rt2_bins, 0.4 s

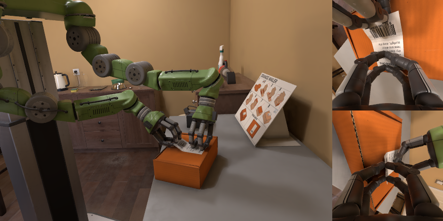R 555 90 904, 82 -4 -57, 57 -3 82, 0, tips 19 -11 146, 18 2 142, -18 3 143, -18 -10 146. L 641 88 890, -10 -40 -91, 24 88 -42, 0, tips 19 0 143, 18 -9 146, -18 -8 146, -18 1 143. Base. Camera 839 -620 1255, -40 87 -29, 92 39 -7

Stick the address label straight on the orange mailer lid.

0 110 129 133 128 122 129 249 128 125 129 128 133 130 128 134 130 128 122 130 128 128 128 128 128 128 255 127 117 119 128 142 111 128 142 112 128 114 113 128 128 128
